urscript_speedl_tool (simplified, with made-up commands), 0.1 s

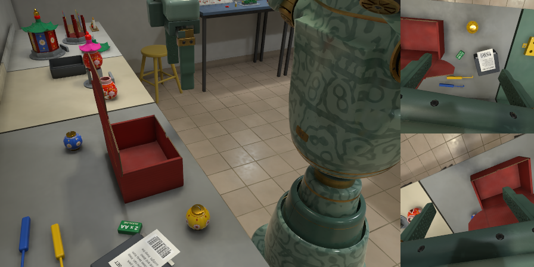R -96 215 883, 0 100 0, 26 0 -97, 110. L -37 203 515, 1 100 0, 26 0 -96, 110. Base. Camera 599, 0 55 83, 100 0 0

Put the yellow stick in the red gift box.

right: speedl(in_tool([0.000, 0.000, 0.000, 0.00, 0.00, 0.00]), a=5)
right: rq_move(0)
left: speedl(in_tool([0.000, 0.000, 0.000, 0.00, 0.00, 0.00]), a=5)
left: rq_move(0)
set_base([0.102, -0.077, -0.13])
